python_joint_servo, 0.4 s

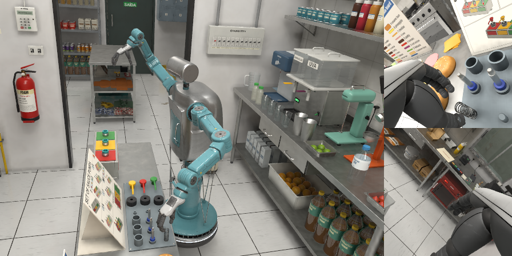R joints 148 70 -81 95 -84 110 -154, 403 -408 487, 0 0 -100, 100 0 0, 96, tips 15 -12 123, 21 106 124, 4 106 125. L joints 86 94 -94 67 94 -38 8, 403 741 87, 0 -1 -100, -83 -55 0, 41, tips 15 -19 125, 24 -75 125, 7 -75 125. Torso joints 264. Base. Camera 731 1739 1039, -34 -84 -42, -94 34 8
right.servo_j([2.586, 1.218, -1.411, 1.654, -1.464, 1.919, -2.681])
right.gripper.move(0.096)
right.move_thumb(0.015, -0.012, 0.123)
right.move_index(0.021, 0.106, 0.124)
right.move_middle(0.004, 0.106, 0.125)
left.servo_j([1.502, 1.645, -1.637, 1.164, 1.633, -0.662, 0.134])
left.gripper.move(0.041)
left.move_thumb(0.015, -0.019, 0.125)
left.move_index(0.024, -0.075, 0.125)
left.move_middle(0.007, -0.075, 0.125)
torso.move(0.264)
base.move(0.000, 0.000, 0.000)

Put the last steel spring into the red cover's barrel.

left.servo_j([1.496, 1.642, -1.645, 1.156, 1.641, -0.648, 0.126])
left.move_thumb(0.015, -0.019, 0.124)
